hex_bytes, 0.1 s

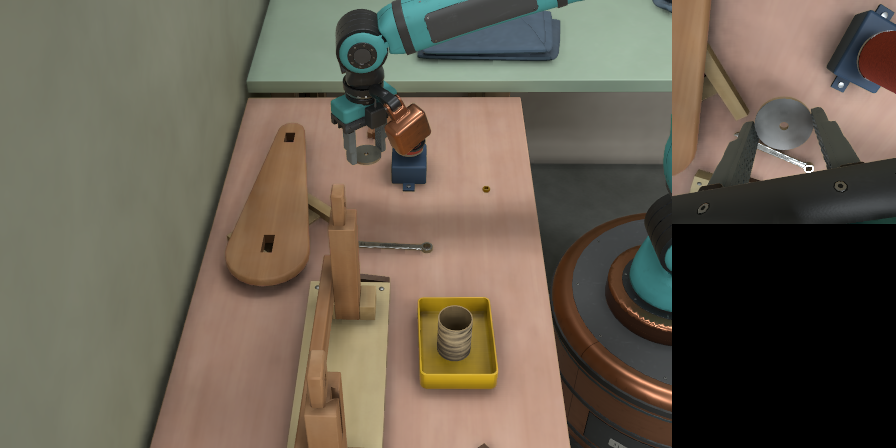R 2 923 1205, 0 100 0, 84 0 55, 53. Camera 1050, -4 67 74, 100 6 0

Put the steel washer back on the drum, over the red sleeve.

83A8F77778008008009D0
